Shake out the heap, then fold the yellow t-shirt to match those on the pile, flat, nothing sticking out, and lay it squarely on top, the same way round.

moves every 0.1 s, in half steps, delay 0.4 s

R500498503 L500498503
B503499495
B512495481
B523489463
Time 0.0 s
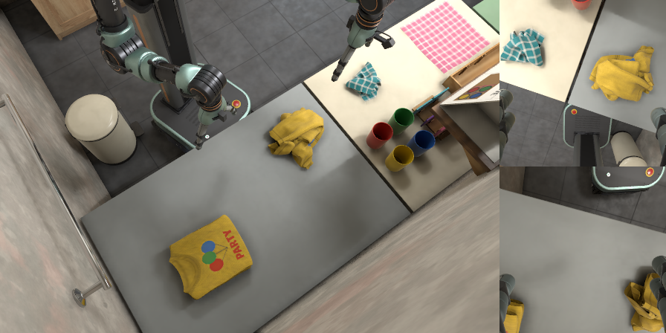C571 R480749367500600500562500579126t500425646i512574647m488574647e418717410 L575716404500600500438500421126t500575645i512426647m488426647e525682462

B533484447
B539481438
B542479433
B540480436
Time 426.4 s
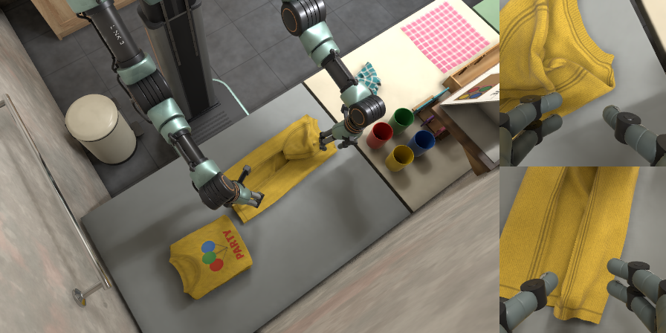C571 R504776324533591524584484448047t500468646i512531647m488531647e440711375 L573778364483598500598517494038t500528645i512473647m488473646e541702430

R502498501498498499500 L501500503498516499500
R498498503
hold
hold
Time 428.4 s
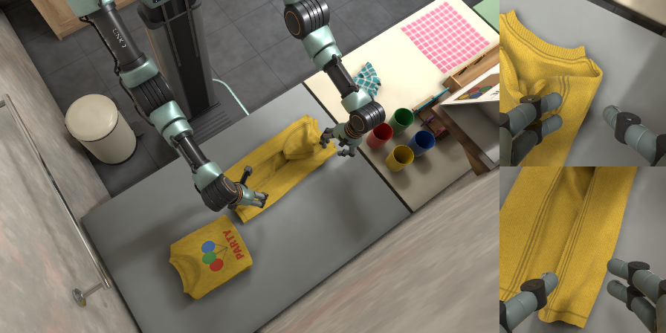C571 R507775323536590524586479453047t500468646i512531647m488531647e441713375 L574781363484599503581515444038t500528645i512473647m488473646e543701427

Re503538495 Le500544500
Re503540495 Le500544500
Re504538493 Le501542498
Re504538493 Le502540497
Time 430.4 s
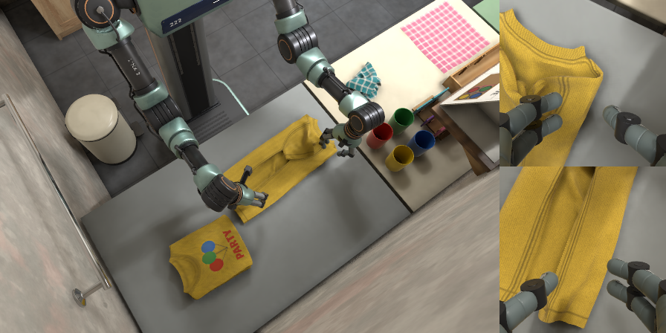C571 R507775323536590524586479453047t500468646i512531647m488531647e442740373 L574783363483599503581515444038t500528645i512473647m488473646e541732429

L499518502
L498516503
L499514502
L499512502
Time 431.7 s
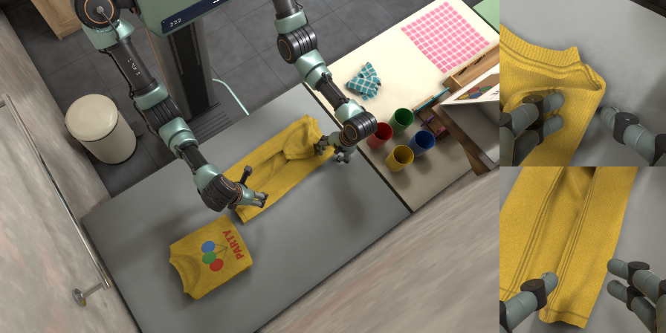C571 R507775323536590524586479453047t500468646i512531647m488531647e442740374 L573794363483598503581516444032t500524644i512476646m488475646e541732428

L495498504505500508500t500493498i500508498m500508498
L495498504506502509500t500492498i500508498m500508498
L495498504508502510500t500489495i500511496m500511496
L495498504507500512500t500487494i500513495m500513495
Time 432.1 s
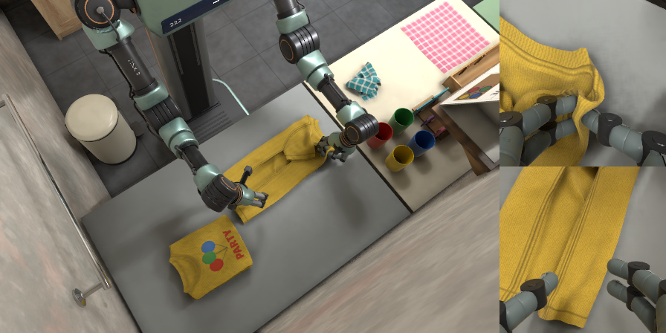C571 R507775323536590524586479453047t500468646i512531647m488531647e442740373 L572795364479598506580521444001t500507639i512490642m488489642e542731428

L498496503507500512500t500486493m500514494
L499498502505502510500i500514494e529442466
L499498502506502509500t500485493
L496496507505500508500m500514494
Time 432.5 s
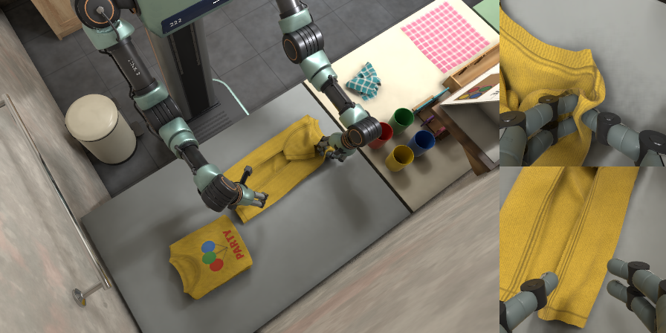C571 R507775323536590524586479453047t500468646i512531647m488531647e442740374 L571795364473596511578528445000t500507641i512490644m488489644e545726425

Li500515494e514456483
L492498512502500501500t500485492e502496497
L492496509i500516493m500516493e496516502
Le493524507
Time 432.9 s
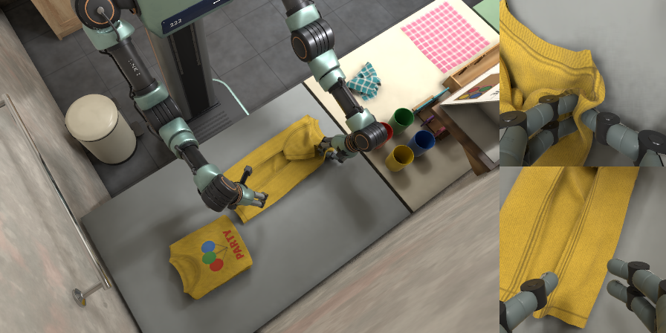C571 R507775323536590524586479453047t500468646i512531647m488531647e442741374 L571795364466593515575537446000t500507641i512490644m488490644e550715419

hold
Lt500484492
hold
hold
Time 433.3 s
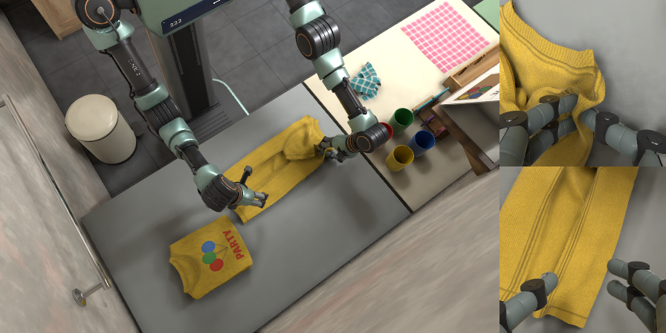C571 R507775323536590524586479453047t500468646i512531647m488531647e442740374 L570795365464592517575539446000t500506642i512490645m488489645e551712418

Li500516493
Lt500484491
L498496503496498499500i500517493
L497494505491496499500
L496494509489494498500
L497492508487494498500m500517493
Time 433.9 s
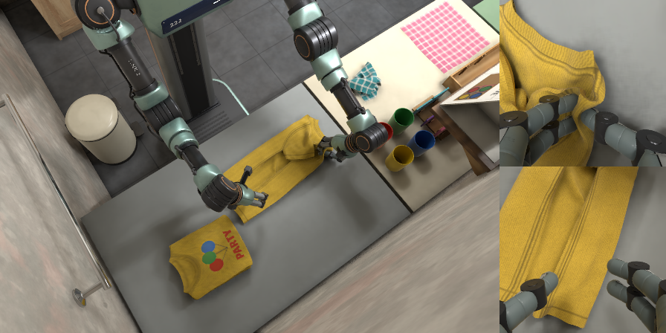C571 R507775323536590524586479453047t500468646i512531647m488531647e442740373 L570795365464592517575539446000t500506642i512490645m488489645e551713418

L499492504482494498500
R499498502 L499492504481492497500t500483491
L497492505481492497500i500517492
L497492505479492503500
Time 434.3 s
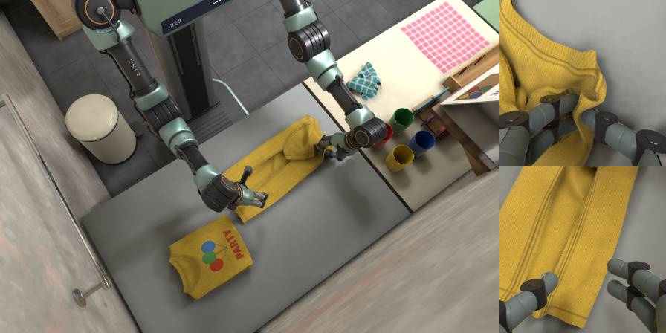C571 R507775323536590524586479453047t500468646i512531647m488531647e442740373 L570794365465593510577535446000t500506642i512490646m488489645e548723424

L499492504479492510500m500517492
L502492504477492516500t500482490
L502494504478494519500
L501494503478494519500
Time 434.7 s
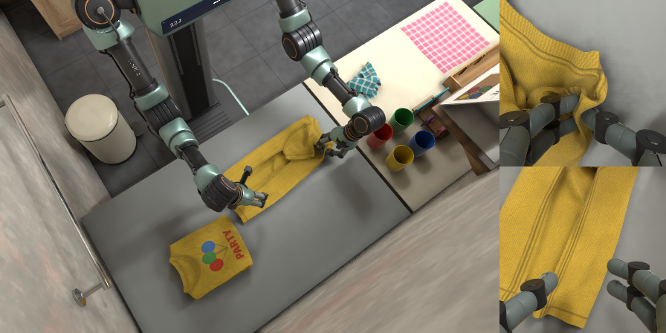C571 R507775323536590524586479453047t500468646i512531647m488531647e442740373 L570793365466594496580526446000t500507642i512490646m488490646e545734432

L499494504478492519500
L499494504476492518500
L499494504475492520500
L499496504481494514500
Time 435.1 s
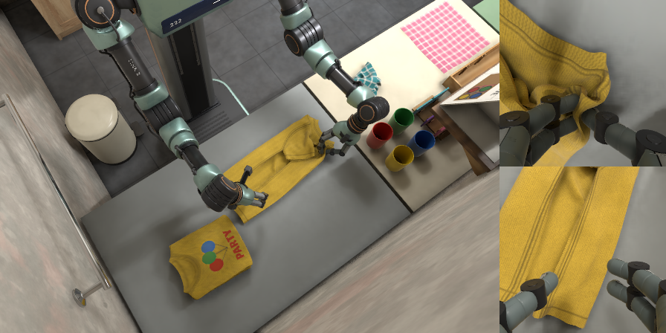C571 R507775323536590524586479453047t500468646i512531647m488531647e442740373 L570792365456588480580527446000t500507642i512490646m488490646e547738440

L501498503490498508500
hold
hold
hold
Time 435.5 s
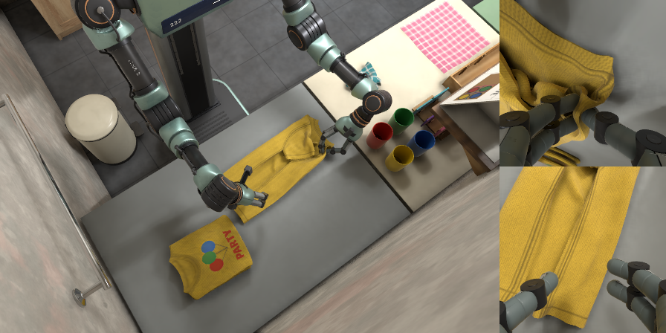C571 R507775323536590524586479453047t500468646i512531647m488531647e442740373 L570790365447577464579529446000t500507642i512490646m488490646e550740447

hold
hold
L497498501
hold
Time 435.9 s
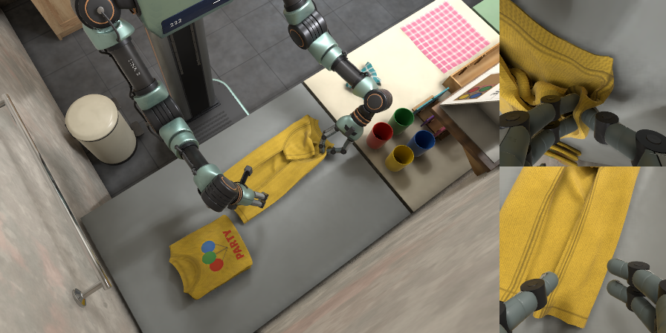C571 R507775323536590524586479453047t500468646i512531647m488531647e442740373 L570791365446575462579529445000t500507642i512490646m488490646e551740449

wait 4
L497498501
B500501499
hold
L497498501500498500500 B499502499
L497498501 B499503499
L496498499 B499504498
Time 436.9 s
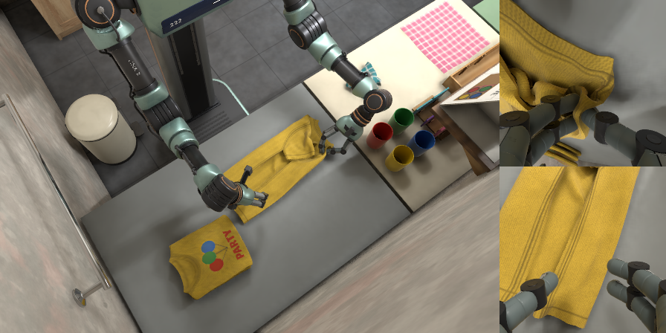C571 R507775323536590524586479453047t500468646i512531647m488531647e442740373 L570791365446575462578529445000t500507642i512490646m488490646e551740448

B499504498
L497498498 B499504498
B499504498
L494496498500498500500 B499505497
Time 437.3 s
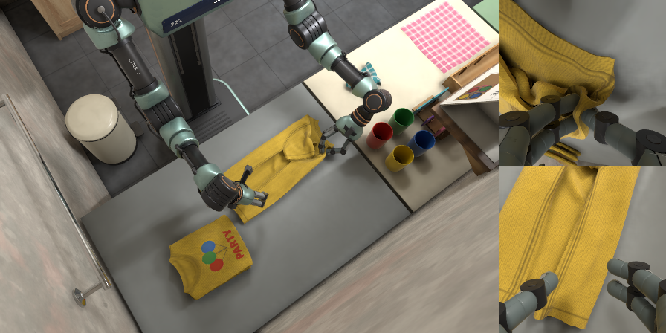C571 R507775324536590524585479453047t500468646i512531647m488531647e443740374 L570791365446575462579529446000t500507642i512490646m488490646e551740449

L496498500 B498505497
L495498497500498500500 B498506496
L497498498 B498506496
L495496497500498500500 B498507496
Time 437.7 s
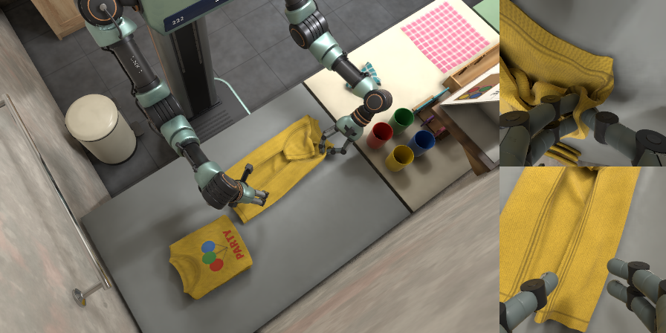C571 R508775325536590524585479452047t500468646i512531647m488531647e443740375 L570791365446575462578529445000t500507642i512490646m488490646e552740449

L495498497 B498507496
L495498497500498500500 B498508496
L495498497 B497508495
L493498496500498500500 B497509495
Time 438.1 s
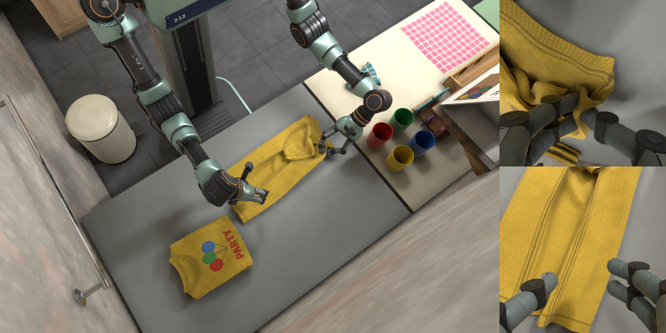C571 R508775326536590523585479451047t500468646i512531647m488531647e444740377 L570791365446575462578529446000t500507642i512490646m488490646e552741450

L493498496 B497509494
L493498496498496499500 B497509495
L494498494 B497510494
L491498495 B497511494
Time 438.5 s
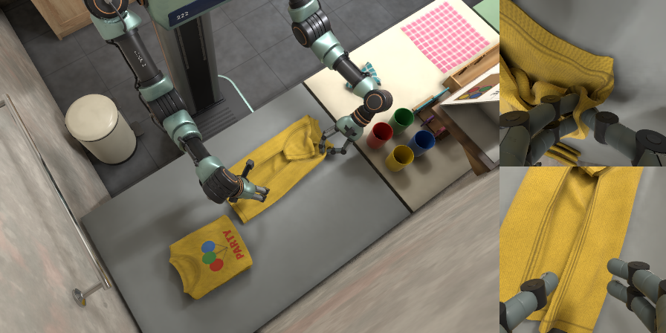C571 R508775328536590523584479450047t500468646i512531647m488531647e445740380 L570791365445575462578530445000t500507642i512490646m488490646e554741451

L491496495500498500500 B497511494
L491498495 B497511494
L491498495500496500500 B497511493
L492498493 B496512493
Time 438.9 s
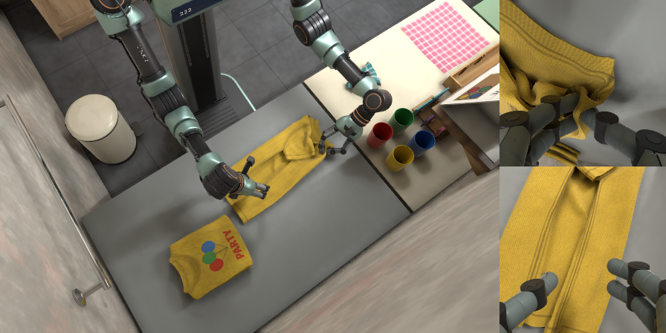C571 R508775330537590522583479449047t500468646i512531647m488531647e446740383 L570791365446575462579529446000t500507642i512490646m488490646e555741452

L492498493500496500500 B496512493
L492496493 B496513493
L492498493500498500500 B497513492
L492498493500496500500 B496513492
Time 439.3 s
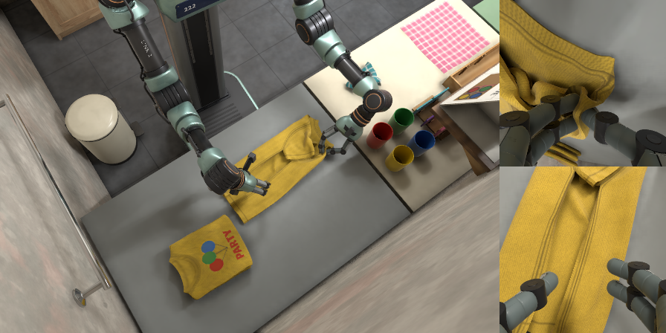C571 R509775333537590522582479447047t500468646i512531647m488531647e448740387 L570791365446575462579529446000t500507642i512490646m488490646e557742453

L490498493 B496514492
L490498493500496500500 B496514492
L490496493 B496515491
L492498494500496500500 B496514491
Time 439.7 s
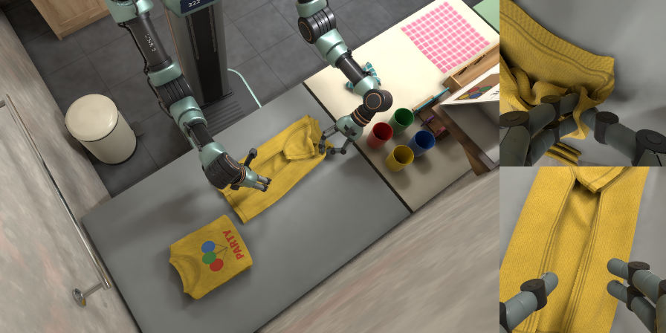C571 R510775336538590521581479446047t500468646i512531647m488531647e450740391 L570791365446575462578529445000t500507642i512490646m488490646e559742455

L491498491 B495515491
L491498491500496500500 B495515492
L489498490500496500500 B495516491
L490498493500496500500 B496516491
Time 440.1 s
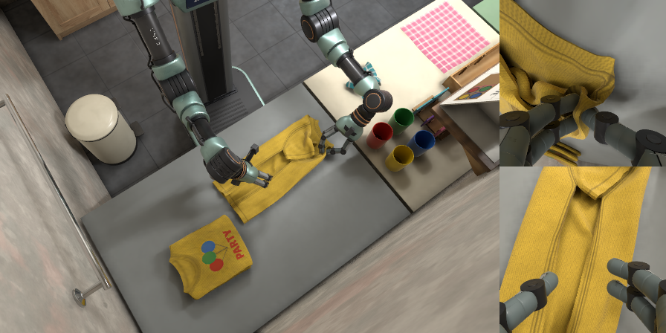C571 R511775339538590520580479444047t500468646i512531647m488531647e452740396 L570791365445575462578530445000t500507642i512490646m488490646e561742456

L490498493498496499500 B496516491
L489498490498496499500 B495516491
L489498491500496500500 B495516490
L491496491500496500500 B495517490
